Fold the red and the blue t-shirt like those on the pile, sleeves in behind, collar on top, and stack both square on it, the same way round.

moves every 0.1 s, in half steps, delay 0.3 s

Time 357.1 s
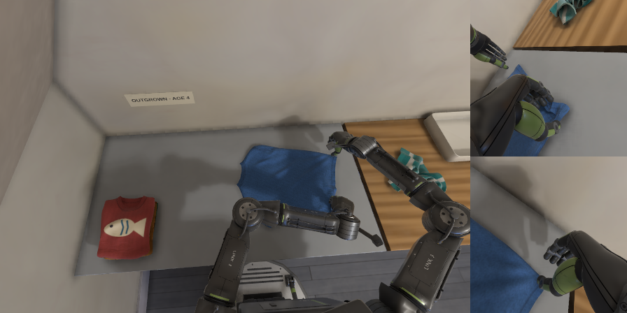C562 R610718376500600500502500600031t515524625i521570626m504570625r488570622l472572609e642654284 L601723304500600500446500416036t515479624i521428626m504428625r488428622l472425610e510673292

R500494494 L472468521500494500500e476478505
R500494494500502500500 L460470533500494500500e466478508
R500496494500502500500 L448472546500494500500e456466508
R500494494 L439474557500494500500e445466507
R500496494500502500500 L432476565500494500500
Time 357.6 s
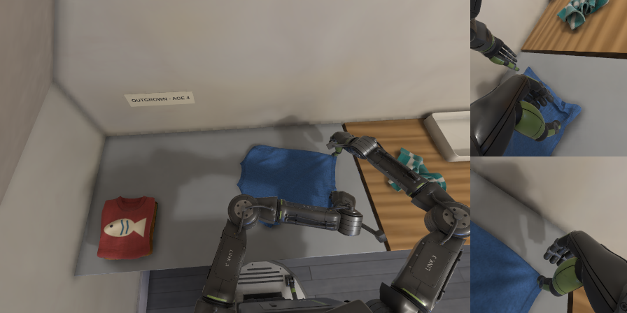C562 R610716374500600500505500600031t515524625i521570626m504570625r488570622l472572609e642653283 L597712307500600501448500415036t515479624i521428626m504428625r488428622l472425610e506667293

R499496493500504500500 L428480569500492500500
R499496493 L426484573500492500500
R500494496503502499500 L427488571500494500500
R500494496503502499500 L430490568500494500500
R498496495500502500500 L434492565500492500500
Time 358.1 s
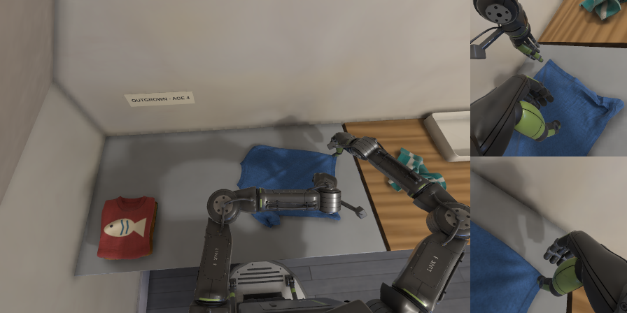C562 R610716373500600500507500600031t515524625i521570626m504570625r488570622l472572609e643652282 L583707321500600500453500412036t515479624i521428626m504428625r488428622l472425610e492661295

R499496493 L437496563500492500500
R498496495500504500500e505512498 L440498560500492500500
R498496495e504514500 L443500559500490500500
R500498494 L443502559500490500500
R500496494500502500500 L443502559500490500500
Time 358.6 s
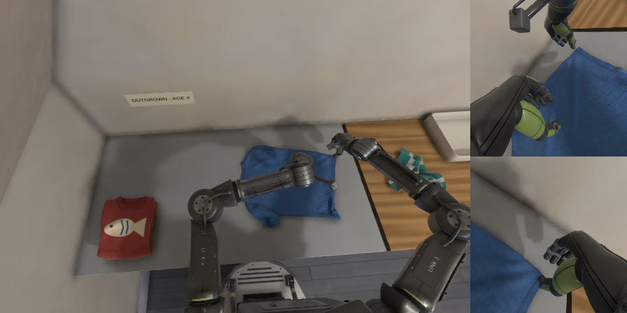C562 R610715372500600500509500600031t515524625i521570626m504570625r488570622l472572609e644652282 L562705342500600500459500409036t515479624i521428626m504428625r488428622l472425610e479663295

R500496496500504500500 L440504560500490500500
R498496495 L443506559498490499500
R498496495500502500500 L446508558498490499500
L449510555499492502500
R500498496500502500500 L454512548499494502500
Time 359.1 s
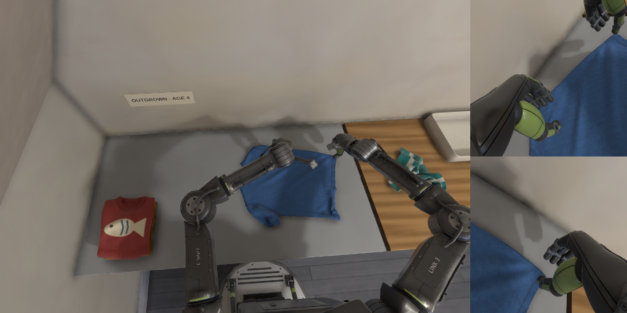C562 R611715371500600500512500599031t515524625i521570626m504570625r488570622l472572609e645653281 L549705357499600499467499406036t515479624i521428626m504428625r488428622l472425610e474666295

L461510542500494500500
R498496495 L468508536500494500500
R498496495500502500500 L472508530502494501500
R499496497 L478506521
L483504515500498500500
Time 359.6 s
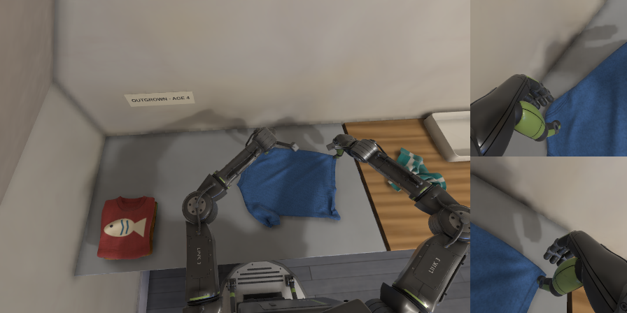C562 R611715371500600500514500599031t515524625i521570626m504570625r488570622l472572609e645653281 L534709373499600497475497403036t515479624i521428626m504428625r488428622l472425610e476668296

L491500507500498500500
L496500500
hold
hold
R499502497 L497504503
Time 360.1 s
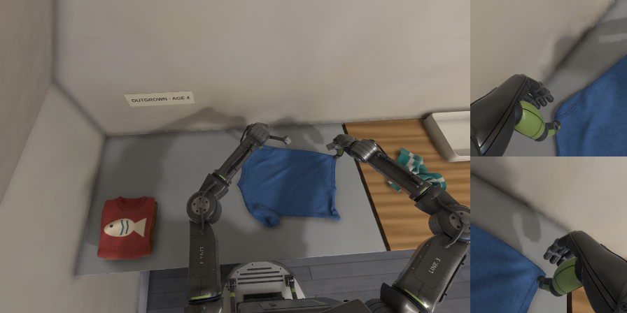C562 R611715371500600500515500599031t515524625i521570626m504570625r488570622l472572609e645653281 L529711379499600497478496403036t515479624i521428626m504428625r488428622l472425610e478669296

R499510497 L498512510500498500500
R499518497498502499500 L498522514498496499500
R498522499 L498530516501496498500
R498524499498502499500 L496534514501496498500
R499524497 L497536507500496500500
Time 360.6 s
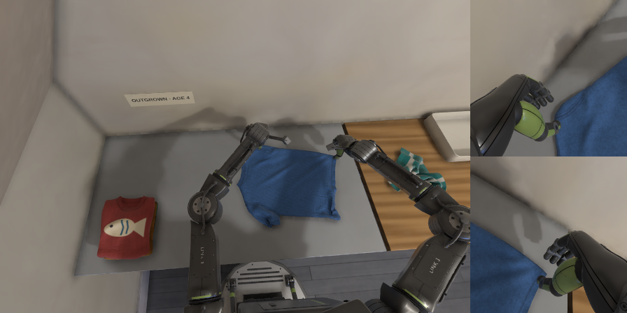C562 R611716370500600500515500599031t515524625i521570626m504570625r488570622l472572609e645653281 L529712380499600497478497402036t515479624i521428626m504428625r488428622l472425610e480670296

R499524497 L498536504
R499522497 L497536501
R498516499500500500500 L498530499
R496512498 L499520497e506506500
L499510497
